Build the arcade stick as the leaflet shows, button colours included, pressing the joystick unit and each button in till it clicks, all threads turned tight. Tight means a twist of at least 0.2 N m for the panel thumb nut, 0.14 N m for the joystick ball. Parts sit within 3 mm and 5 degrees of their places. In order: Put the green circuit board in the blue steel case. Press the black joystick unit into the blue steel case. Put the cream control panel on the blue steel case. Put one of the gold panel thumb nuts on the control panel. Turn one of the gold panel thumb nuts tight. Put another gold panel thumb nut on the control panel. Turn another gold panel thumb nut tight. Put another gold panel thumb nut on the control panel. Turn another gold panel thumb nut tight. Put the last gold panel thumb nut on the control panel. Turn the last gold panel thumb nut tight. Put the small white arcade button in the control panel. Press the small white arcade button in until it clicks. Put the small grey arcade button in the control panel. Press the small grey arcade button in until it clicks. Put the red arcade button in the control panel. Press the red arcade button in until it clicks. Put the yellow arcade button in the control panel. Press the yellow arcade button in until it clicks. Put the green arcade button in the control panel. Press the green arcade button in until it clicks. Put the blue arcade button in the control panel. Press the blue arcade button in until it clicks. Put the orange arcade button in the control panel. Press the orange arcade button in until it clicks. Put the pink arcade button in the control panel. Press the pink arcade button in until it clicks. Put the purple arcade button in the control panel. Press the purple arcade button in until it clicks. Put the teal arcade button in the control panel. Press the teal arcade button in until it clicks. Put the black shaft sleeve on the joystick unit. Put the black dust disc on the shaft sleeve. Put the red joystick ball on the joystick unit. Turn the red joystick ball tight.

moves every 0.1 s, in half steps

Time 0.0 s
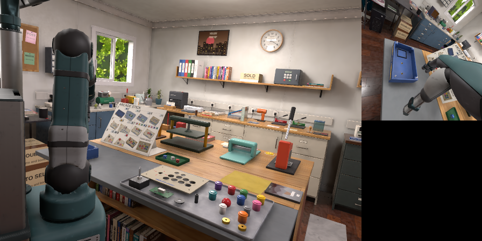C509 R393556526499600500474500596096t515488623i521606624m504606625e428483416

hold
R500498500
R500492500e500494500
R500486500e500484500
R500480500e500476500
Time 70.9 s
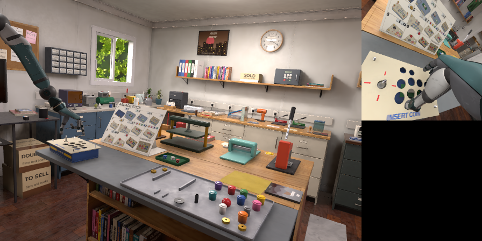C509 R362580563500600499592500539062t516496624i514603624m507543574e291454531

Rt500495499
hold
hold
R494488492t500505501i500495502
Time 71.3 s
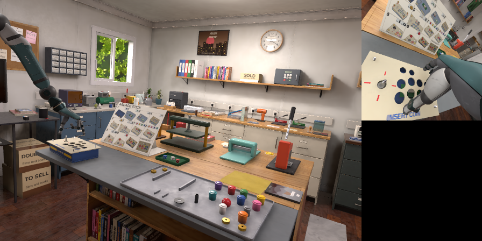C509 R362580563500600499592500539071t515488623i515605624m507543574e291454531

R485478479500502500500
R471484458500504500500t500504501
R458496437500508500500
R448502422500510500500
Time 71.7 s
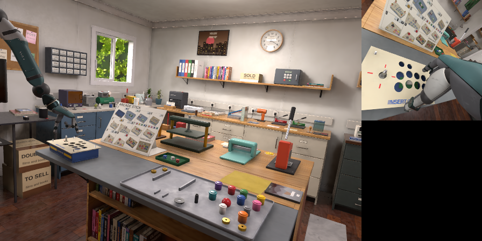C509 R356577555500600499593500535064t515493624i515600625m507543574e290448527

R442504414499512502500
R441504411499514502500
R442504409499514502500
R442502409500516500500
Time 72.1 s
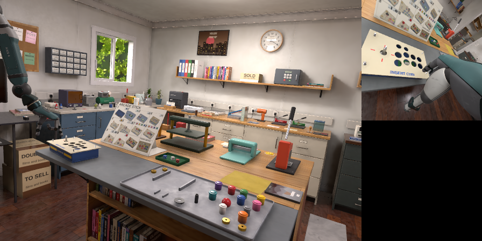C509 R344578537500600499597500526064t515493624i515600625m507543574e290441519

R442504409500516500500
R442504409499518502500
R440504409499518502500
R442504407500520500500
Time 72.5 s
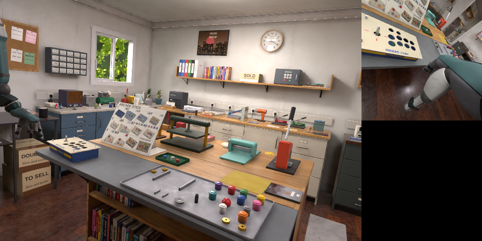C509 R331578518500600499599500513064t515493624i515600625m507543574e290438509

R442504407500520500500
R442504407499522502500
R440502407499524502500
R440502407500526500500
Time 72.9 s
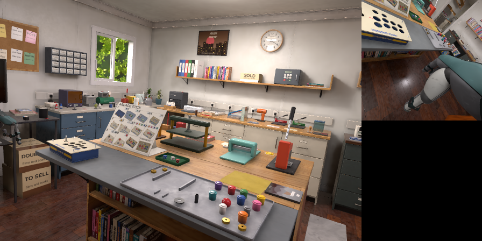C509 R320579501499600499600501498064t515493624i515600625m507543574e290438496

R442504409498526499500
R445504412498526501500
R447504417499526502500
R456502432499522502500
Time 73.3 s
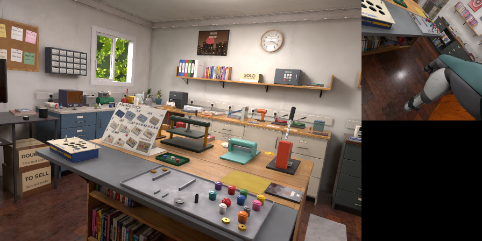C509 R306580481499600499597501477064t515493624i515600625m507543574e289439481

R469502451498516499500
R483502472498508499500
hold
R499500496
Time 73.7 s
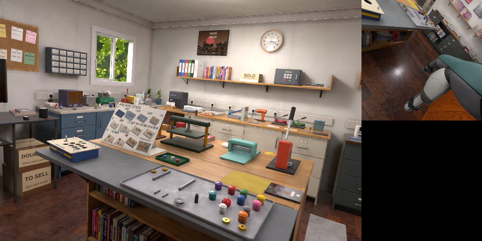C509 R302580474499600499595500470064t515493624i515600625m507543574e287440475

hold
hold
hold
B501500500
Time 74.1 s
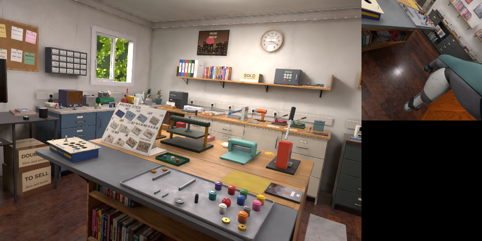C509 R302580474499600499595500470064t515493624i515600625m507543574e287440475

B506500501
B514500502
B522500504
B529500505
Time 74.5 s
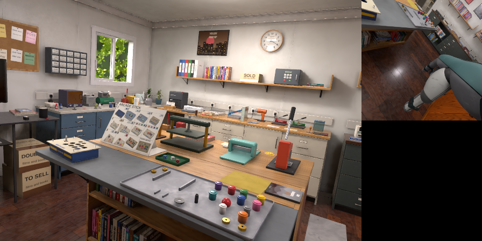C509 R308580471499600499596500470064t515493624i515600625m507543574e292440472

B535500507
B542500508
R500500500 B548500509
B554501509
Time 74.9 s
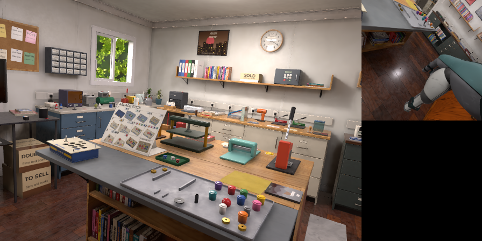C509 R322580464499600499596500472064t515493624i515600625m507543574e307440464

B558501511
B563501510
B566501510
B569501511
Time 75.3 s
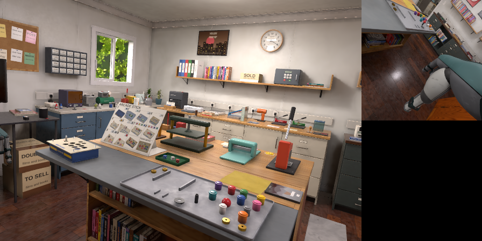C509 R345580453499600499597500476064t515493624i515600625m507543574e331440453

B571501511
B572501511
B572501511
B572501512
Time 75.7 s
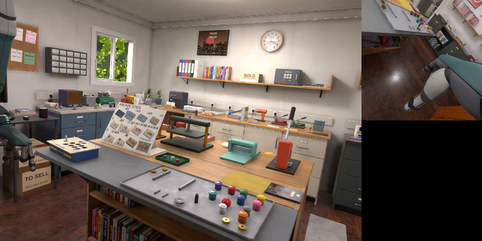C509 R373580441499600499598500479064t515493624i515600625m507543574e359440440

B571501511
B569501511
B566501510
B563500510
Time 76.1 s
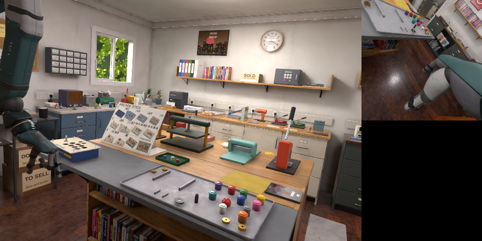C509 R400580430499600499598500482064t515493624i515600625m507543574e386440429

B558500509
B554500510
B548500509
B542500508
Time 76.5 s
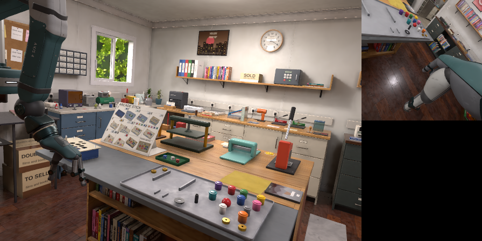C509 R424580421499600499599501485064t515493624i515600625m507543574e407440421

B536500507
B529500506
B522500504
B514500502
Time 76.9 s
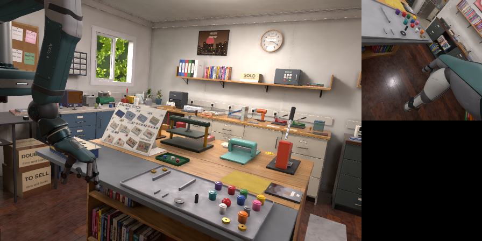C509 R434580418499600499599501487064t515493624i515600625m507543574e419440417

B507500501
B503500503
B505500510
B510500520
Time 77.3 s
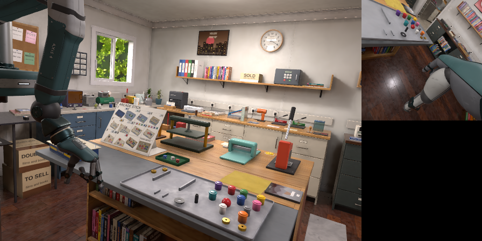C509 R437580419500600499599500489064t515493624i515600625m507543574e422440417

B516501530
B521501539
R502500501 B525501546
B529502553
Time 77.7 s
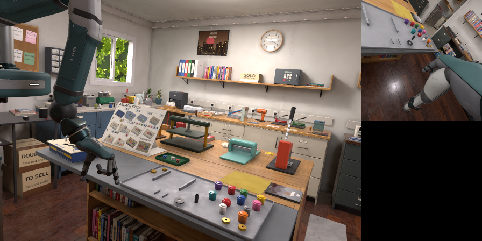C509 R447580429500600499600500501064t515493624i515600625m507543574e431440424

B534502561
B537502565
B539503570
R499500502 B541503576
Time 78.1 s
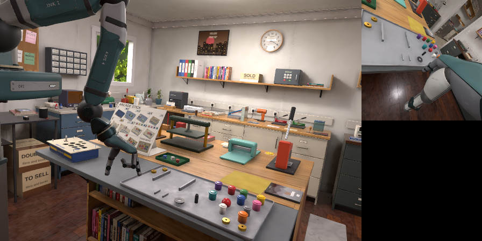C509 R461580448500600499598500522064t515493624i515600625m507543574e446440439

B543503578
B544503580
B545504582
B544504581
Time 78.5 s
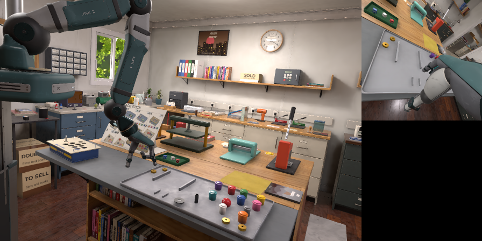C509 R472580474500600499589500545064t515493624i515600625m507543574e460440461

B544504578
B542503575
B540503571
B538503568
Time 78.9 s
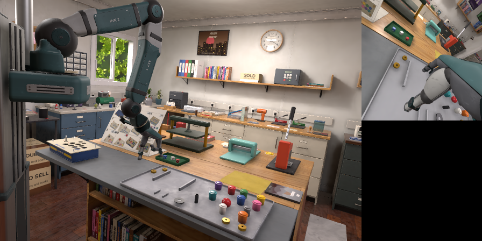C509 R477580499500600499577500564064t515493624i515600625m507543574e467440484

B535503563
B530502555
B527502548
B523502540
